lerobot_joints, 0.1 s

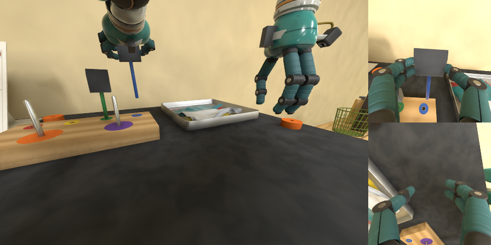R joints 98 70 -60 115 96 -95 -112, 457 -188 111, 1 1 -100, -100 0 -1, 61, tips 0 -39 146, 12 39 147, -12 39 147. L joints 115 54 -87 123 -158 112 23, 596 160 229, 90 39 -21, 41 -91 5, 57, tips 0 38 145, 12 -36 147, -12 -36 147. Torso joints 409. Base. Head 0 20. Camera 192 0 158, 94 0 -34, 0 -100 0
{"right_j1.pos": 97.8, "right_j2.pos": 69.9, "right_j3.pos": -59.5, "right_j4.pos": 115.0, "right_j5.pos": 95.8, "right_j6.pos": -95.4, "right_j7.pos": -111.8, "right_grip.pos": 48, "right_thumb_x.pos": 0.0, "right_thumb_y.pos": -39.0, "right_thumb_z.pos": 145.6, "right_index_x.pos": 11.5, "right_index_y.pos": 38.7, "right_index_z.pos": 146.9, "right_middle_x.pos": -11.5, "right_middle_y.pos": 38.7, "right_middle_z.pos": 146.6, "left_j1.pos": 114.8, "left_j2.pos": 53.6, "left_j3.pos": -87.2, "left_j4.pos": 122.7, "left_j5.pos": -157.6, "left_j6.pos": 112.3, "left_j7.pos": 22.9, "left_grip.pos": 45, "left_thumb_x.pos": 0.0, "left_thumb_y.pos": 37.7, "left_thumb_z.pos": 145.2, "left_index_x.pos": 11.5, "left_index_y.pos": -35.8, "left_index_z.pos": 146.5, "left_middle_x.pos": -11.5, "left_middle_y.pos": -36.1, "left_middle_z.pos": 146.6, "t1.pos": 409.1, "forward.pos": 0.0, "left.pos": 0.0, "turn_left.pos": 0.0, "pan.pos": 0.0, "tilt.pos": 20.1}

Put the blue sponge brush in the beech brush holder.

{"right_j1.pos": 97.8, "right_j2.pos": 69.8, "right_j3.pos": -59.6, "right_j4.pos": 115.0, "right_j5.pos": 95.7, "right_j6.pos": -95.4, "right_j7.pos": -111.7, "right_grip.pos": 48, "right_thumb_x.pos": 0.0, "right_thumb_y.pos": -39.3, "right_thumb_z.pos": 145.6, "right_index_x.pos": 11.5, "right_index_y.pos": 39.1, "right_index_z.pos": 146.7, "right_middle_x.pos": -11.5, "right_middle_y.pos": 38.9, "right_middle_z.pos": 146.9, "left_j1.pos": 119.1, "left_j2.pos": 49.5, "left_j3.pos": -97.3, "left_j4.pos": 123.3, "left_j5.pos": -157.6, "left_j6.pos": 115.2, "left_j7.pos": 29.3, "left_grip.pos": 33, "left_thumb_x.pos": 0.0, "left_thumb_y.pos": 20.6, "left_thumb_z.pos": 142.2, "left_index_x.pos": 11.5, "left_index_y.pos": -22.0, "left_index_z.pos": 144.5, "left_middle_x.pos": -11.5, "left_middle_y.pos": -22.2, "left_middle_z.pos": 144.6, "t1.pos": 409.4, "forward.pos": 0.0, "left.pos": 0.0, "turn_left.pos": 0.0, "pan.pos": 0.0, "tilt.pos": 20.1}
